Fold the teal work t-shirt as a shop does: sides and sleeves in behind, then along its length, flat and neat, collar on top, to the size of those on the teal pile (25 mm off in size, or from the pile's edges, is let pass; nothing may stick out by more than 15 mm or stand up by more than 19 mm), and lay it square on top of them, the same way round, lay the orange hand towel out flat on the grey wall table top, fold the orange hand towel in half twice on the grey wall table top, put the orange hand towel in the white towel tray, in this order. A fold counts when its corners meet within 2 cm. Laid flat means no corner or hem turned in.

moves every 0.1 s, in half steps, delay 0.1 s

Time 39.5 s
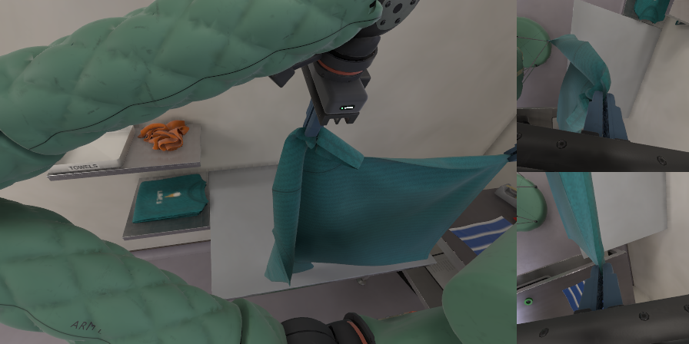C542 R648585357494594534485466593004e763586322 L524556337494594534485466593003e413547285

hold
hold
hold
hold
hold
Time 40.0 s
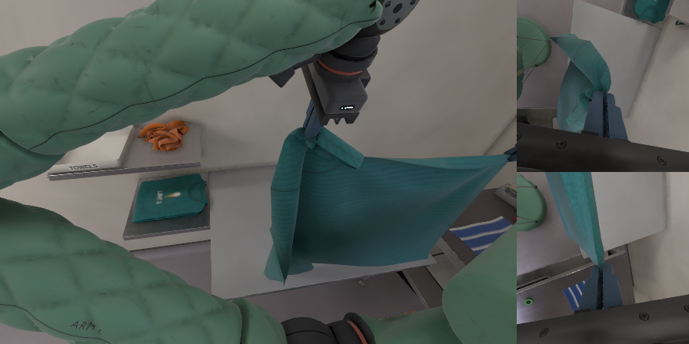C542 R648585357494594534485466593004e763586322 L524556337494594534485466593003e413547285

hold
hold
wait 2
R499508497496500498500 L498508495496500498500
R499518497492500498500 L497520496494500499500
R496532498490500498500e502508505 L496534498490498498500
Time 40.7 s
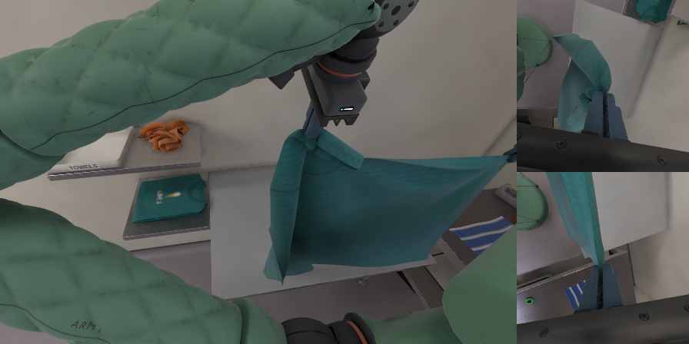C542 R648587357495595531485469594004e763587322 L524558337494595532485468594003e413548286

R496542498486500498500e504508502 L498544499486498498500
R498556499481500498500 L496558498482500496500
R497566501479498497500 L497566501480500495500e487526523
R496572503479498497500 L496572503478500496500e487526523
R498570504479500497500 L496570503479500497500e490526526
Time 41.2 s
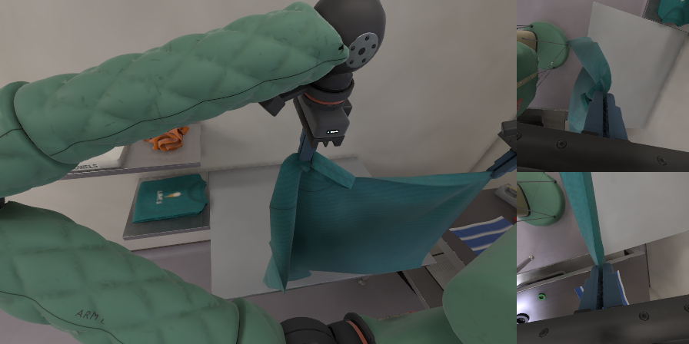C542 R648603358497599515484485598004e764591324 L523574338497599516484484597003e410553290

R498570504482500496500 L496570503482500496500e490528526
R497568505484500497500 L496568505484500497500e490528526
R497566507486500498500 L495568506486500498500e492528527
R498566510487500498500 L495568511486500498500e493528530
R497566516488500497500 L496566518487500498500e494526532
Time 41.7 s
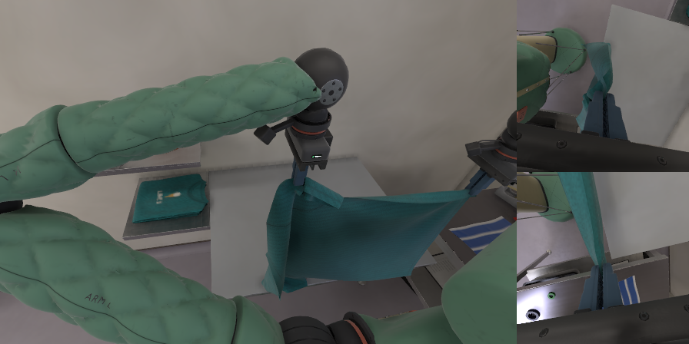C542 R647622361500600500484500599004e764598326 L522593340499600500484499599003e407560295

R496560522490500498500 L494560526490500498500e495526533
R494556531490500498500 L492556536490500498500e497526534
R495550535492500498500 L491550542492500498500
R492548540494500499500 L493548548492500498500
R494544541494500499500 L492544549494500499500
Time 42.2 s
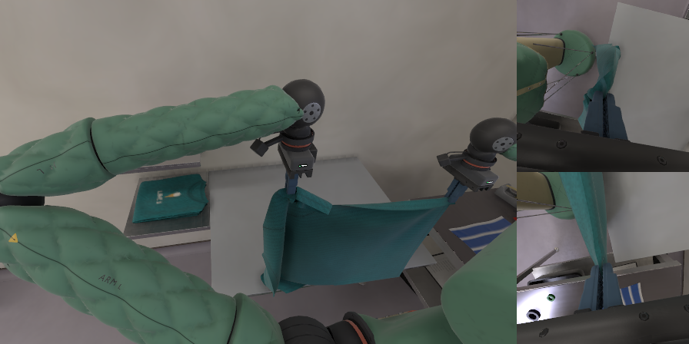C542 R646637370501600491484509598004e763601333 L521608351501600491484509598003e406566304

R495542544494500499500 L491544551496500498500e506518538
R494540546496500500500 L490542553496500498500e507516537
R494540546498500499500 L492540554496500498500e508516539
R492540545498500499500 L492542554e510516540
R492538545 L490542553500500500500
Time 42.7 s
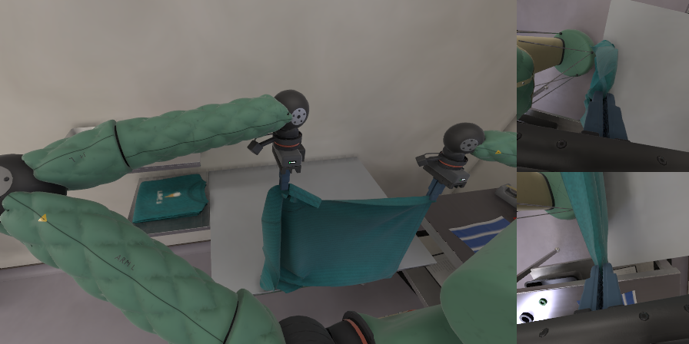C542 R645649382502599486484514598004e759603340 L519620366502599487484513598003e408571312

R494542546 L490544555500500500500
R494542546500500500500 L492542554
R494542546e480504533 L492542554e512514539
R494540546502500501500 L490542553e513512537
R494538546504500500500 L490542555502500501500e513514537
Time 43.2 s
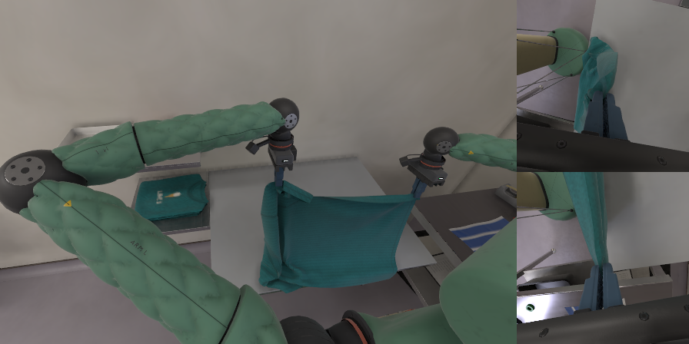C542 R644661395502599486484514598004e756605347 L517632381502599486484514598003e409575320

R493540548504500500500 L491542556504500500500e512516536
R493538548 L492540554504500500500
R494538550504500502500 L491540556506498501500
R494538550506500501500 L491542557
R493538548506500501500 L491540557504500500500e517516539
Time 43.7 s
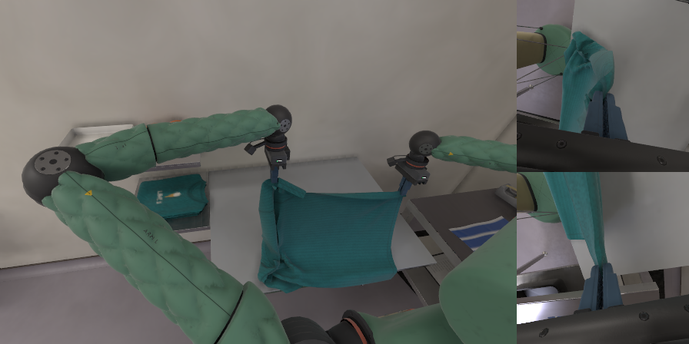C542 R642672409501599489484511598004e752608354 L515644397501599489484511598003e412579328

R494536550506500501500 L491538557506500501500e520512538
R494536550506500501500 L491538557506500501500e519516540
R493534552506500501500 L491538557506500501500e522520543
R491534551506500501500 L491538557506500501500e522516542
R491536551506500501500 L490540559508500502500
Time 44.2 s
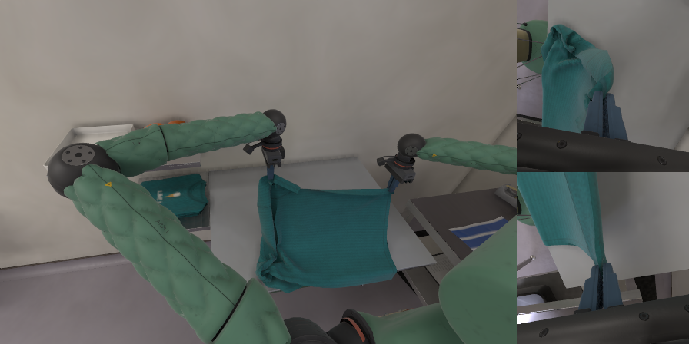C542 R641682423501600493484507599004e747611360 L513655412501600493484507598003e416582336

R492534554506500501500 L491538560508500502500
R495536553506500501500e473510534 L491538560506500501500
R493534552508500502500e470510535 L491534560506500501500
R493532552508500502500e471510533 L490536559508500502500
R492532554508500502500 L492536558510500502500
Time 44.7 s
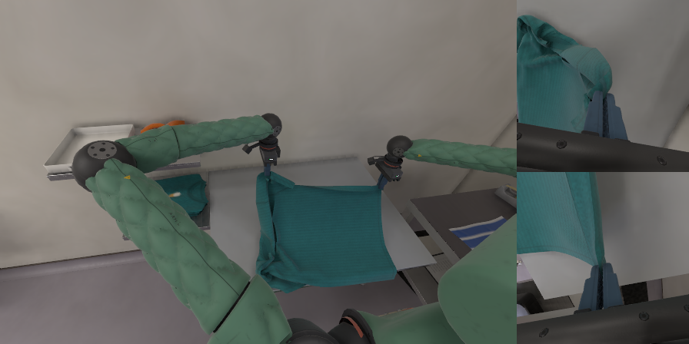C542 R639692438500600499484501599004e742613367 L511666429500600499484501599003e420587344

R492532554509500500500 L492538558508500502500e527520541
R492532554511500501500 L491534562511500501500e529516542
R493532557513500502500 L491536562511500501500e527522541
R494534555513500502500 L491536562513500502500e526526539
R493532557513500502500 L491536562513500502500e528526540
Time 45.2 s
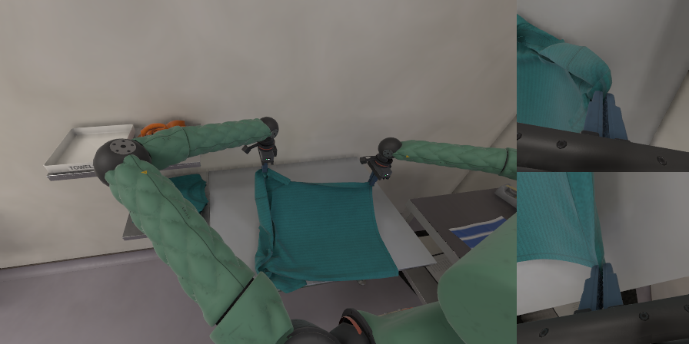C542 R637702453499600507484493598004e736617373 L509676446498600507484493598003e425591352

R491532556513500502500 L491534560514500502500
R493532557514500502500 L491534562514500502500
R493530557514500502500 L491534562514500502500
R491528556514500502500 L491534562514500502500e532528540
R492528558514500502500 L491532562516500503500e533524538
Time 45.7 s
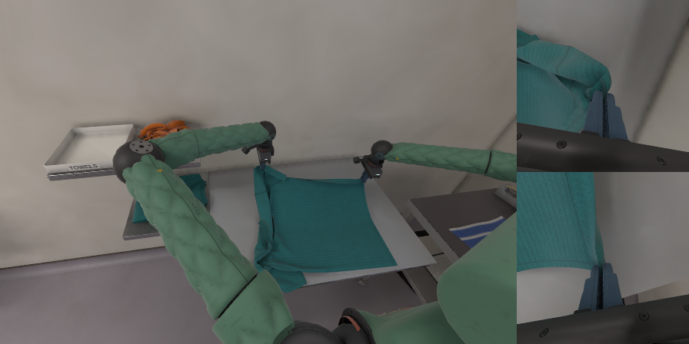C542 R636711468497598518484482597004e730622378 L507686463497598518484481597003e430596359

R493528561516500503500 L492532565516500503500e533530538
R492526558516500503500 L492528565516500503500e533534538
R491524560516500503500 L491528566516500503500e535534539
R491522562515500501500 L491524566517500501500e537534539
R492522565515500501500 L490524568515500501500e538538540
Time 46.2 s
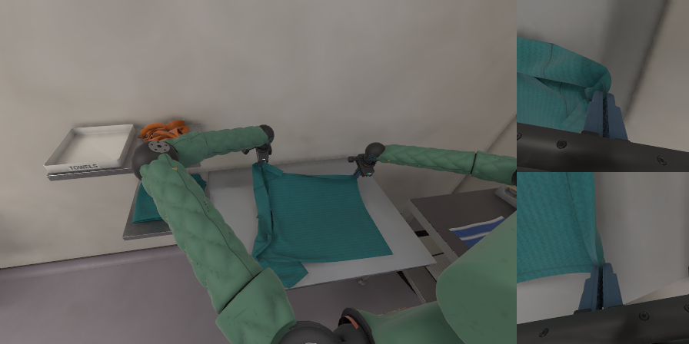C542 R634719485495595531485469594004e724627384 L506695481494595531485468594003e436602366

R492520565516500503500 L488526567514500502500e541536539
R490520564516500503500 L488522567516500503500
R490520564516500503500 L488522567516500503500
R489516561514500502500 L489520566514500502500
R490512555514500502500 L488514558514500502500
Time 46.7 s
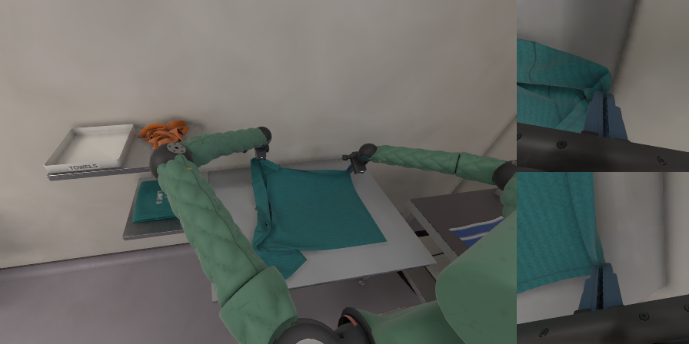C542 R632725503492590542486457589004e716632389 L503702500493590542486457589003e444609373

R489506546513500502500 L490508549513500502500e540532532
R492500536511502501500 L492502536511500501500e536526528
R495498524 L493500525508500502500
R497498512504500500500 L497498512
hold
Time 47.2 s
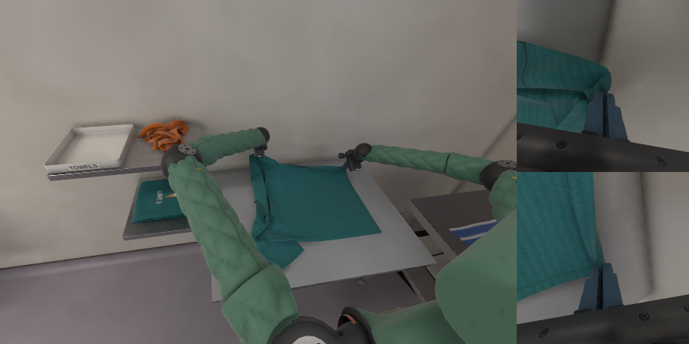C542 R630727512492587549487451586004e711635392 L501704509492587549487450586003e448611376

hold
hold
hold
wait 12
R498496495496500498500 L499496493498500499500
R500494491492500498500 L501496489495500497500
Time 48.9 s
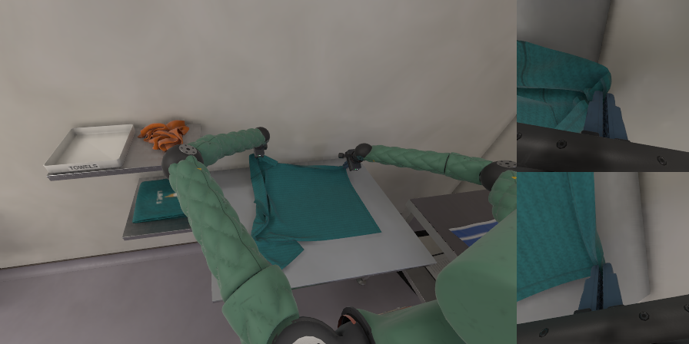C542 R630727512492587548486451586004e711635392 L501704509492587548487451586003e448611376

R501492489488502497500 L502496486490500498500
R502492487484502497500 L504494482487500498500
R500494482479500497500e460498523 L507494477484500497500
R500496476476500495500e458498524 L508494473480500495500
R501494474474500494500e458506522 L507496472478502494500
